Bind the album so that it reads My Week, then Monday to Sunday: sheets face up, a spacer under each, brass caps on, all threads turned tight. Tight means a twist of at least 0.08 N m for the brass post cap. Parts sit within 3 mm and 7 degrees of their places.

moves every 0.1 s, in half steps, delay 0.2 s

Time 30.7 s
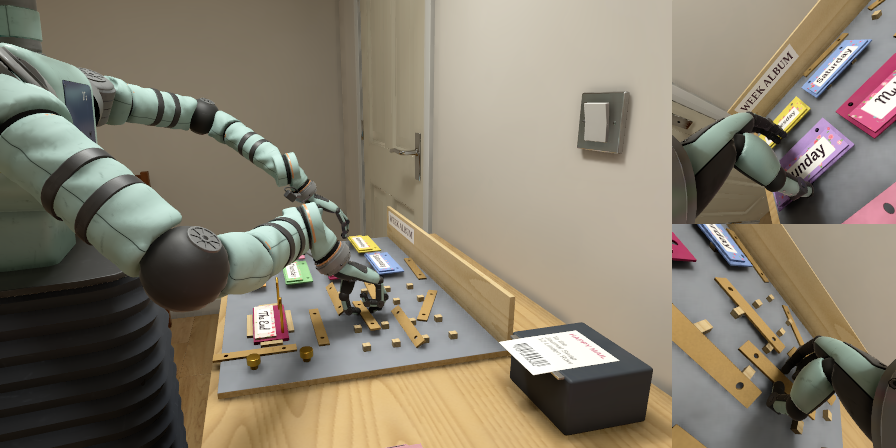C516 R510592434504600494598497520006t514525590i515551592m505537558e458541362 L493584528500600500402500482067t513501605i518421605m504421605e411506557

R445444467503502503500
R433450460505502504500e483488445
R425460456505500504500m500500498
R427468456503500505500
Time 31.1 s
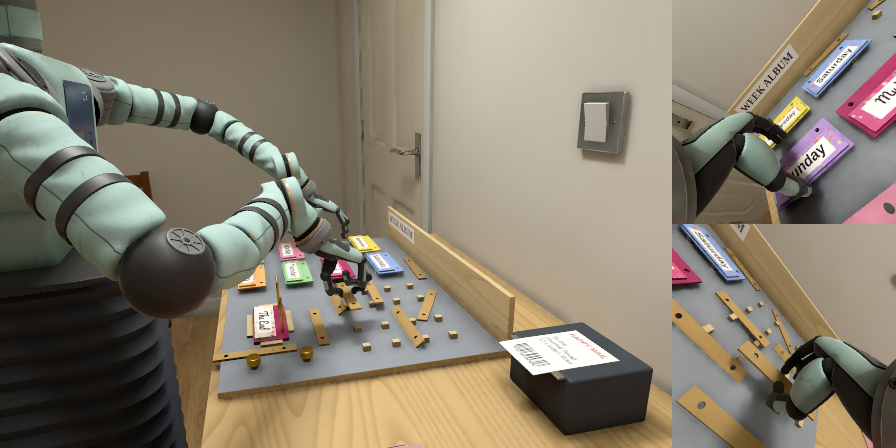C516 R499580428503600497598498519006t515525591i515551592m505537555e455539352 L493584528500600500402500482067t513501605i518421605m504421605e411506557

R434472462503502505500
R453480474m500501499
R479490488
hold
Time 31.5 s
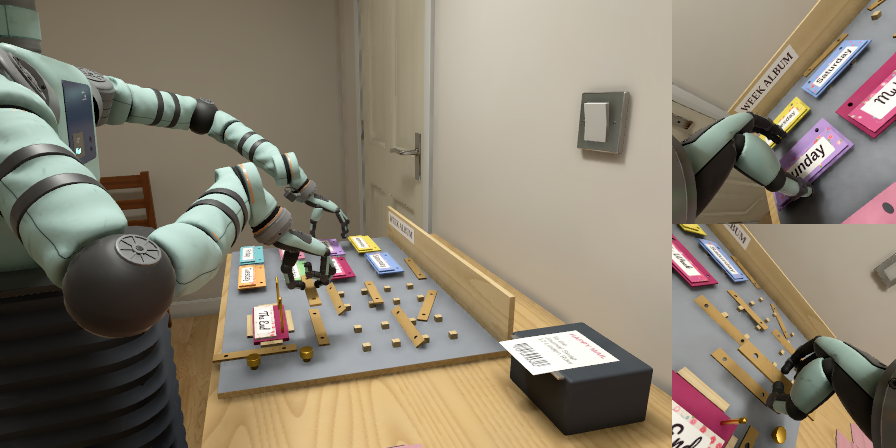C516 R486574420501600500598499518006t515525591i515551592m505537554e450538342 L493584528500600500402500482067t513501605i518421605m504421605e411506557

hold
Rm499498499
hold
hold
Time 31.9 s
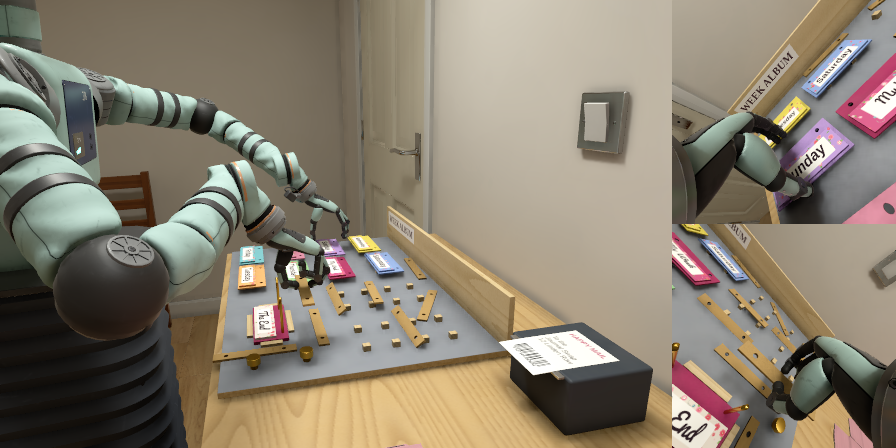C516 R485574420500600499598500518007t515525591i515551592m505537553e450537342 L493584528500600500402500482067t513501605i518421605m504421605e411507557

Rm500499501
Rm500499501
Rm500499501
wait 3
R480498519502500501500 L499512498
R460500538501500502500 L499526496
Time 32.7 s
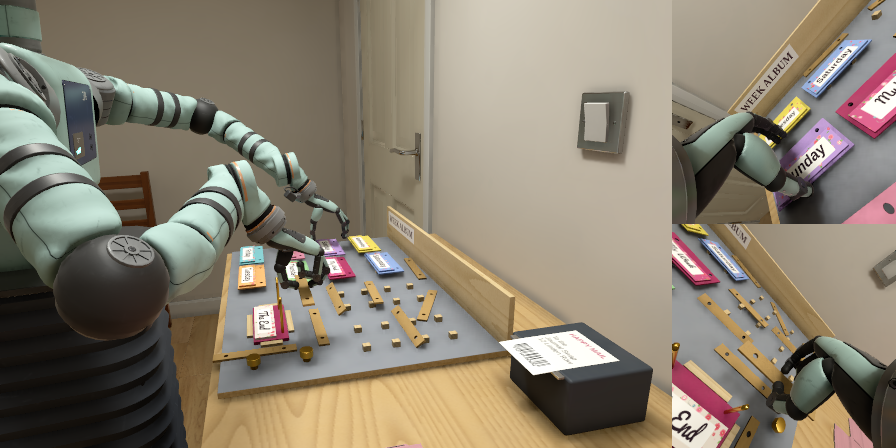C516 R485574420500600499598500518005t515525591i515551592m504535553e450537342 L493584528500600500402500482067t513501605i518421605m504421605e411506557

R453500547501498502500 L499524498
R456500545503498503500 L498518499
R465502534e501520534 L498510501
R475502522e502512523 L498506499
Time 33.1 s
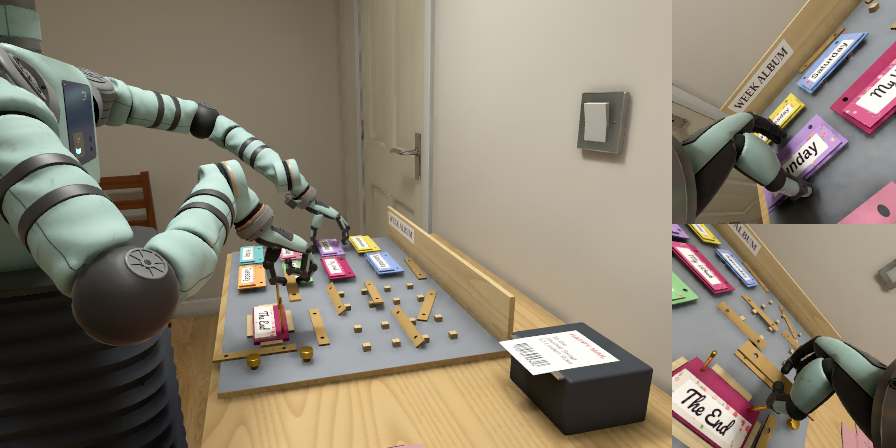C516 R477575428498600501598501519005t515525591i515551592m504535553e450544350 L493589528500600500402500482067t513501605i518421605m504421605e412510555

R487504511
R493504504
R496504501
R498504499
